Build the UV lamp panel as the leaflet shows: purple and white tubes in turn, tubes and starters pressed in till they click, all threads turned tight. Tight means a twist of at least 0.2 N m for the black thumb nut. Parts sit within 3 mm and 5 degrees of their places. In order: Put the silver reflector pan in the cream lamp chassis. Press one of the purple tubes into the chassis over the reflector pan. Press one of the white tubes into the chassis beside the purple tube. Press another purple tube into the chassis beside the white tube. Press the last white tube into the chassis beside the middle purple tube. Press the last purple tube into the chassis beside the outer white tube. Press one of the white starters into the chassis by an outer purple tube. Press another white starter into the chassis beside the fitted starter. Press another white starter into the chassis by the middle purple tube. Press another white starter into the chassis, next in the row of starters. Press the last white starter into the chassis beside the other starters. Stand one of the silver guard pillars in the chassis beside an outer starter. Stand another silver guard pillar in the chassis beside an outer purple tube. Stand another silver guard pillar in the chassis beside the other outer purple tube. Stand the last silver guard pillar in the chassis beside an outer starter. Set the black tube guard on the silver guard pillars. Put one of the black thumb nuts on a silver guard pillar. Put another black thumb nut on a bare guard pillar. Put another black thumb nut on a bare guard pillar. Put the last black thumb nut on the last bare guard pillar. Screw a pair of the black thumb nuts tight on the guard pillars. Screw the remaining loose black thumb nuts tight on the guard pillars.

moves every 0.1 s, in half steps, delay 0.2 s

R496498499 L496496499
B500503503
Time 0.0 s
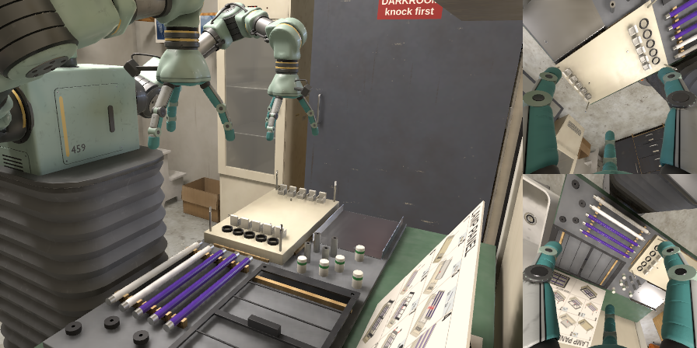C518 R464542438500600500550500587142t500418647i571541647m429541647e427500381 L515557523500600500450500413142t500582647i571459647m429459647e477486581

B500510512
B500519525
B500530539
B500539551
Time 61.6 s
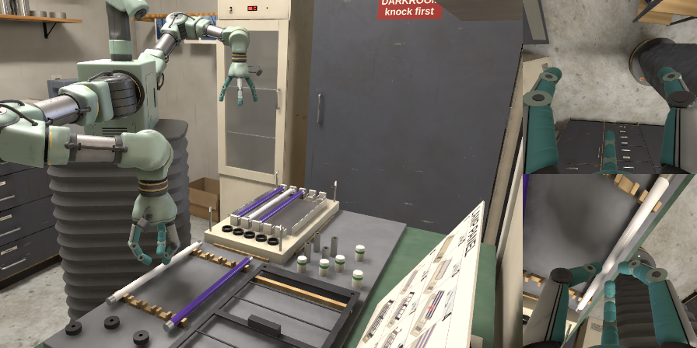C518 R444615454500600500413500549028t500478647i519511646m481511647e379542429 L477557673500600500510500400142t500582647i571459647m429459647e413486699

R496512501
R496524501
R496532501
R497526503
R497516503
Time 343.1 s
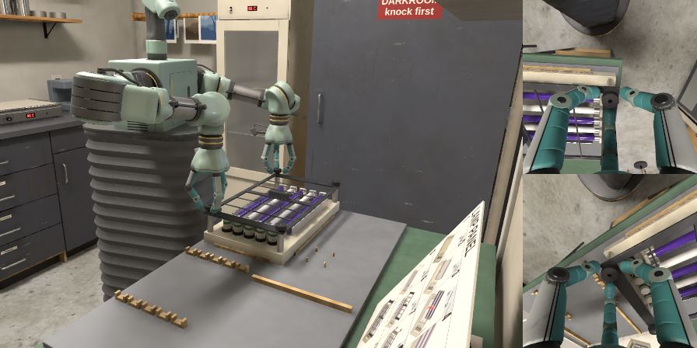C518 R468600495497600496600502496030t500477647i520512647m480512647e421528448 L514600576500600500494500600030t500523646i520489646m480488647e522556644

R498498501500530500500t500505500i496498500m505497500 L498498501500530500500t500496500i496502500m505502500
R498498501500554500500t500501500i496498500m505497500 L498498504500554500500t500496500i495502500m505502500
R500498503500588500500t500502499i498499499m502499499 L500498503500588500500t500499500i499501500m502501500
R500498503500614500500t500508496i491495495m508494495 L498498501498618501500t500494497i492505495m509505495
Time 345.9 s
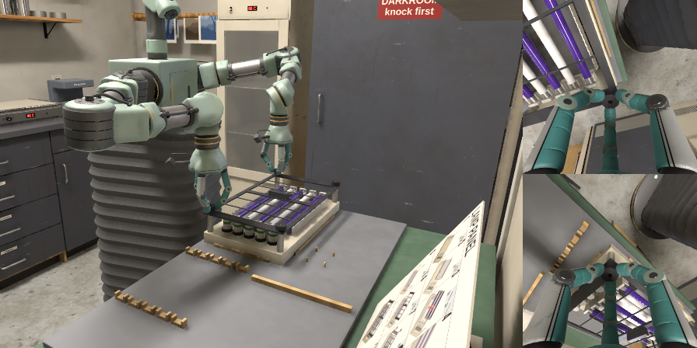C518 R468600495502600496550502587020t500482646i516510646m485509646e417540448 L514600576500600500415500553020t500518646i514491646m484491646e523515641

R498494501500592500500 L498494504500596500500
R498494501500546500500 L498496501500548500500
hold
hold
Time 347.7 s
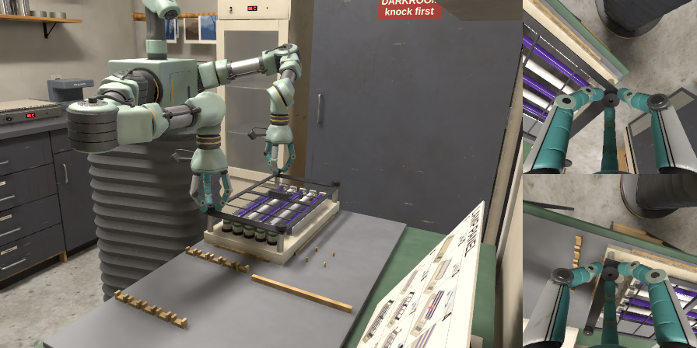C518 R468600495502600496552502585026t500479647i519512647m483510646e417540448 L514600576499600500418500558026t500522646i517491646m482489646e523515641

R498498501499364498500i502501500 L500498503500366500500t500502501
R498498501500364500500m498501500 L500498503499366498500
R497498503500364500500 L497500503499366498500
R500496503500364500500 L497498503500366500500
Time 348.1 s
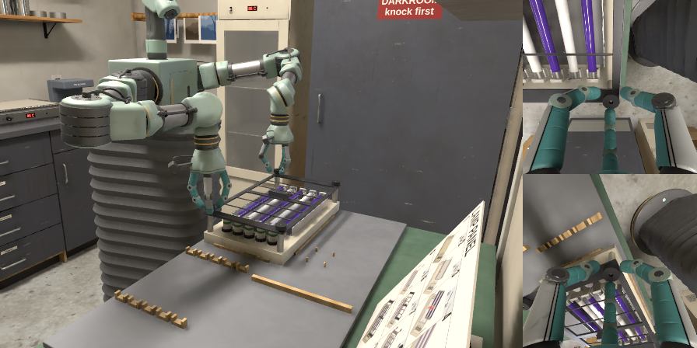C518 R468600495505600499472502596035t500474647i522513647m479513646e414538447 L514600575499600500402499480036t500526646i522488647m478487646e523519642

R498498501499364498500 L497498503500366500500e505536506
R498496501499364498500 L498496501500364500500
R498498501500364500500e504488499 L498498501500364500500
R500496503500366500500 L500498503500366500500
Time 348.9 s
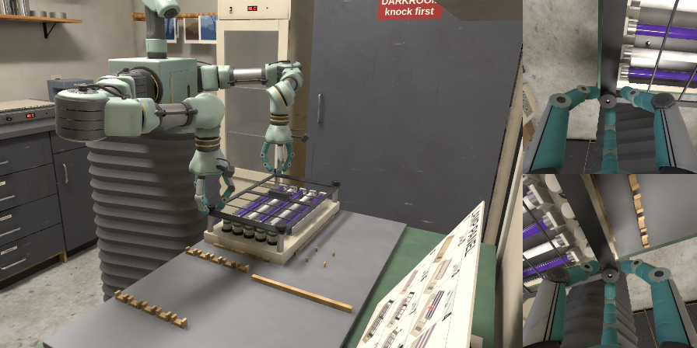C518 R468600495501600505407502464036t500474647i522513647m478513646e414535447 L514600575500600500528500404036t500526647i522487647m477487647e525531644

R500496503500364500500e519484505 L498498501500366500500
R500496503500364500500 L498498501500366500500
R500498503500364500500 L500498503500366500500
R498496504500364500500 L500496503500366500500
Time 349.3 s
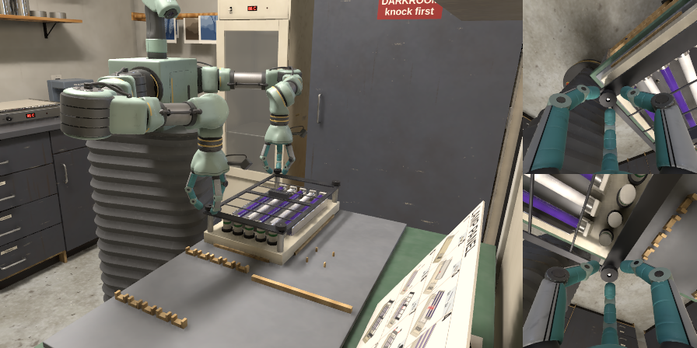C518 R468600495497600504465502407036t500474647i522513647m478513646e417533447 L514600575500600500590500456036t500526647i522487647m477487647e525537645

R497498503500364500500 L497498503500366500500
R497496503500364500500 L497498503500366500500
R497498503500364500500e517480505 L497498503502366499500
R500496503500364500500 L498498501500366500500e494548492
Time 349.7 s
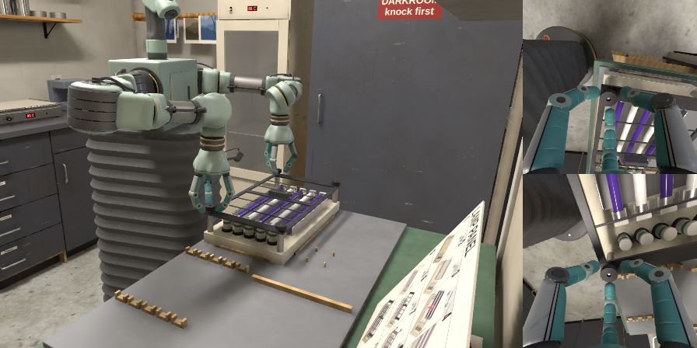C518 R468600495495600500545503411036t500474647i522513647m478513646e420531448 L514600575500600500593500536036t500526647i522487647m477487647e524544645

R500498503500364500500 L498498501500366500500
R498496504500372500500 L500498503500372500500
R498498504500412500500 L498498504500410500500
R497496503500456500500
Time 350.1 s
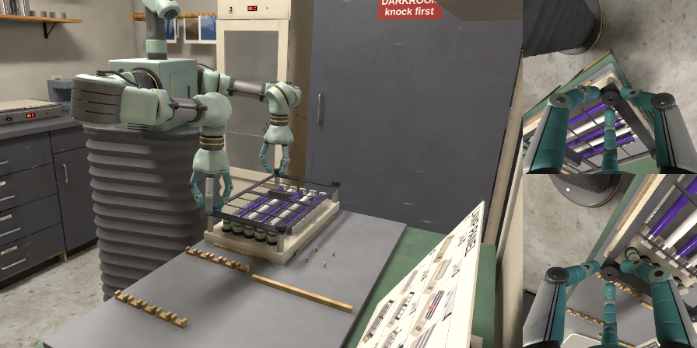C518 R468600495496600497597503474036t500474647i522513647m478513646e421528448 L514600575500600500537500593036t500526647i522487647m477487647e523552644

hold
hold
hold
hold
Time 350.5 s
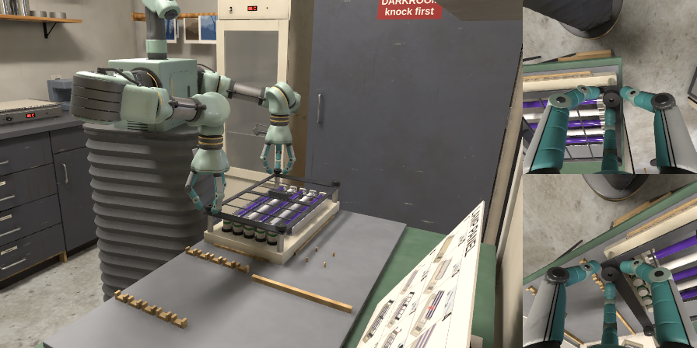C518 R468600495498600496600503503036t500474647i522513647m478513646e421527448 L514600575500600500509500600036t500526647i522487647m477487647e523554644

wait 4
Rt500505500i496497500m504497500 Lt500495500i496502500m504502500
hold
R500498503500504500500t500505500i496497500 L500498503500504500500t500495500i495502500m504502500
R500498503500512500500t500506500i495498500m504498500 L500498503500510500500t500495500i495503500m505502500
R500498503500530500500t500505500i499500500m504498500 L498498501500530500500t500500499i495503500m504502500
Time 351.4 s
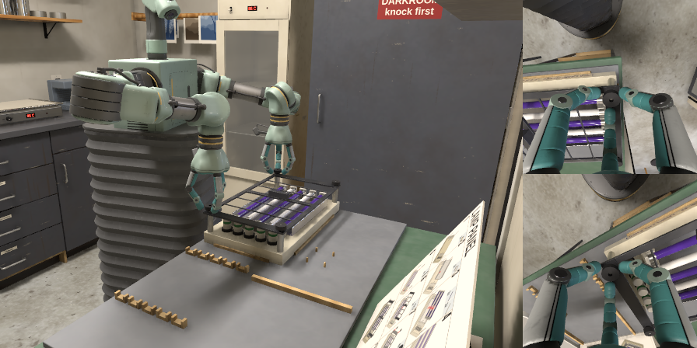C518 R468600495498600496600503503028t500478647i520511647m481511646e421527448 L514600576500600500509500600029t500522647i519489647m480489647e523554644

R498496501500552500500t500501500m504498500 L498498501500554500500t500501500i495503500m504502500
R498498501500586500500m504498500 L498498501500586500500i500500499m504503500
R498498501500614500500t500506498i494497498m504497498 L500500503500612500500m505503500
R500498503500632500500t500513495i487492494m510492494 L500498503500630500500t500496499i495504498m503502499
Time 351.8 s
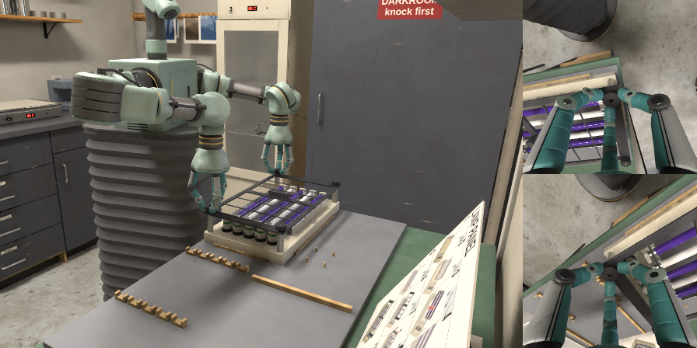C518 R468600495497600497598503481024t500480648i519511647m484510647e421528448 L514600575500600500530500595024t500523647i515490647m484491647e523551644

R500496503499636498500t500518492i481489490m516489490 L498498504500636500500t500490496i487509494m511505494
R500496503499638498500t500519490i480488488m518488488e490510498 L497498505500638500500t500485493i479514489m518508489
R501496502499638498500 L498498504498636501500t500485492i478515486m520509487
R501496502500638500500t500518491 L500496503498636501500t500486493e502468499
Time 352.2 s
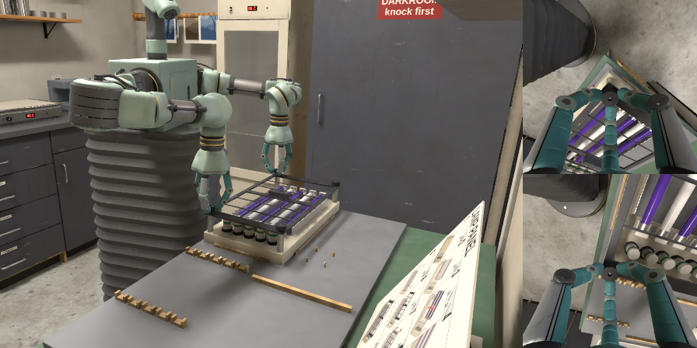C518 R467601495495600500556503417020t500482647i516510646m485509646e419531448 L514600575500600501588500547021t500520646i515489647m486494647e524543645

R501496502500638500500 L501496502500636500500i479516487
R501496502500638500500 L501496502499638498500t500487494m521507488
R503496500499638498500 L501496502499638498500i480517486
R502496499499638498500 L503496500497636500500
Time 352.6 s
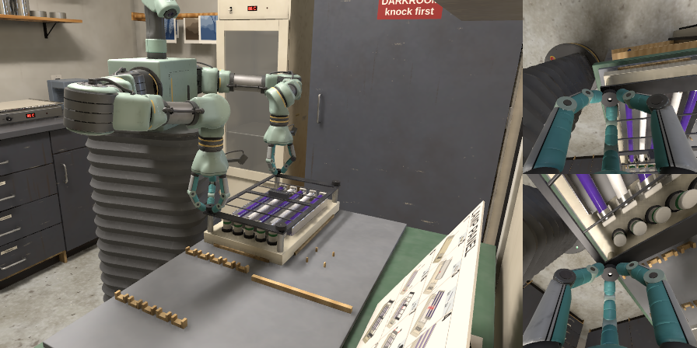C518 R467601495497600504465503406019t500482647i516510646m485508646e417533447 L514601576500600501590501456019t500519645i514488647m485495646e525536645

R502496499500638500500 L503496500499636498500
R502496499500638500500 L503496500499636498500
R500496500500638500500i482486489 L503496497499638498500i481518486m521505488
R500494500497638500500e499504498 L503496497498638501500
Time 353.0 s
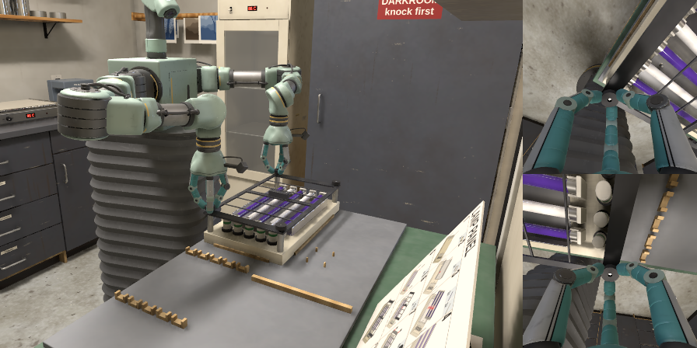C518 R468601495500600505411503454020t500482647i516510646m485508646e414536447 L514601576500600501537501407019t500519645i513488647m485495646e525530644

R500494500498640501500 L502494496498638501500
R500496500500640500500 L502496496497638500500i481519486m523506487
R499496498500638500500 L502496496497636500500
R497494500499638498500 L499494496497638500500m522505488
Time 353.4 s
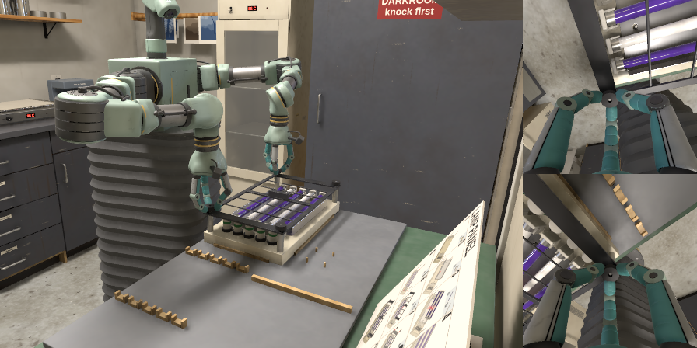C518 R468601495503600503407502537020t500483647i516510646m485509646e413537447 L514601577499600501456501410020t500518645i513488647m485494646e524524643

R497496500500638500500e514504501 L499494496499638498500
R498496501500638500500 L498494494499638498500
R497494500500638500500 L498496494497638500500m523505488
R498494501500638500500 L498494494498638501500
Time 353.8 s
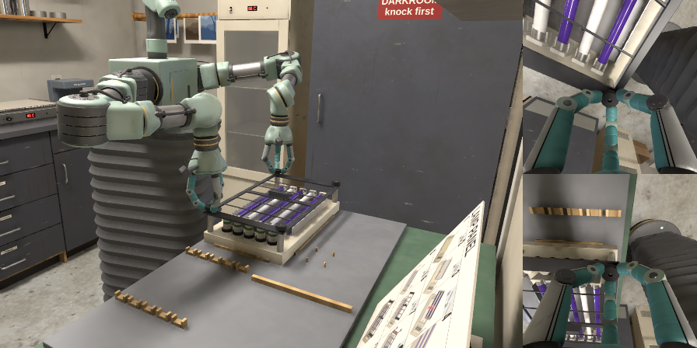C518 R468601495505600499476502597019t500483647i516510646m486509646e414538447 L515601577500600500401500483020t500519645i513488646m485494646e523519642

R498496501500638500500 L496494495498638501500
R498496501500638500500 L495494497500638500500
R497494503500630500500e522506505 L495496497500630500500
R497494503500592500500 L493494498500590500500
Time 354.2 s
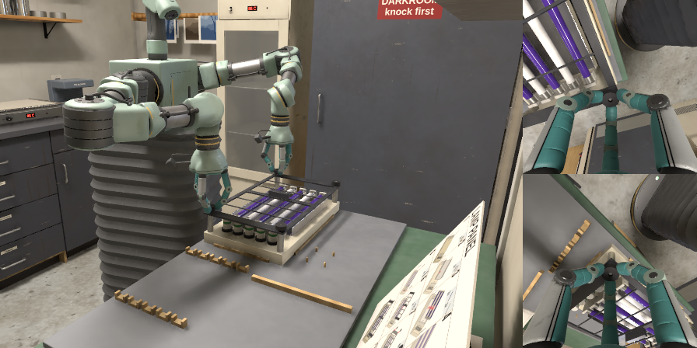C518 R468601495502600496548502588019t500483647i517510647m486509646e417541448 L515601576500600500416500554020t500519646i513489646m485494646e522514641

L493494498498546501500
hold
Ri481486487
Lt499486494m523504488
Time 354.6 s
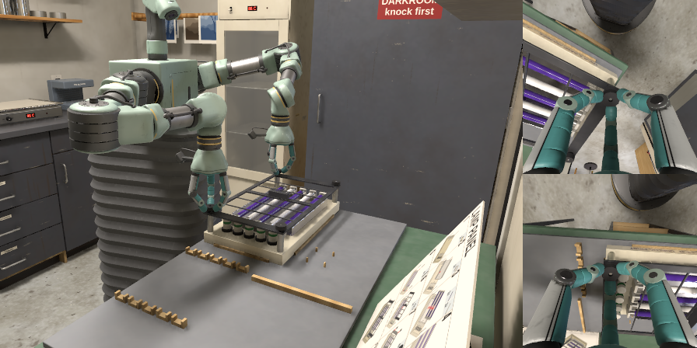C518 R468601495500600496584502553019t500483647i517509647m486509646e418541448 L515601576500600500453500588020t500520646i514489646m485494646e522513640

L497498503
hold
hold
hold
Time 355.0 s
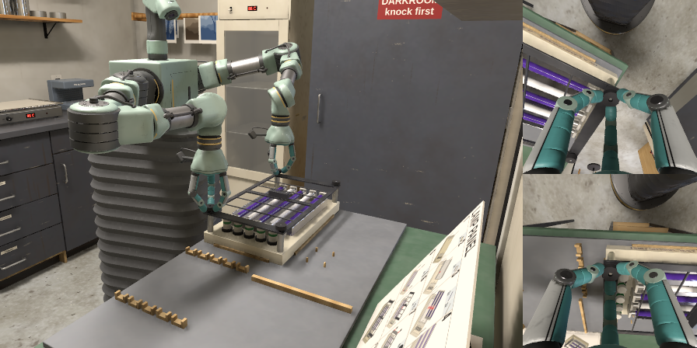C518 R468601495500600496584502554019t500483647i517509646m486509646e418541448 L515601576499600500453500588020t500520646i514490647m486493646e522513640

L498498504
hold
Rt500517492i481486488m516488489
hold
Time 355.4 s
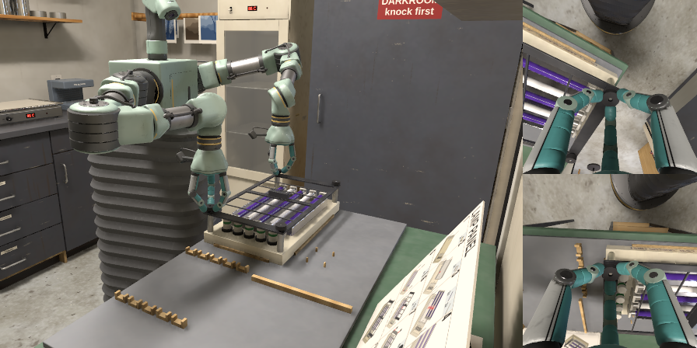C518 R468601495500600496584502554019t500483647i517509646m486509646e418541448 L515601576499600500453500588020t500520646i515490647m486493646e522513641

Rt500516492m516488490 Lt499487494i479516486m519507489
R497494503497498500500t500508497i491493496m508494496 L496496501500496500500t500494498i490508495m510502496
R497494503497492500500t500500499i500500501m500501500 L492496499499490498500t500501500i499500500m500499500
R497494503500460500500t500498500i501501500m499501500 L492496499499460498500t500502500i501499500m499499500
R497496503500414500500t500497499i502501499m498501499 L492496499500416500500t500503500i502499500m498498500
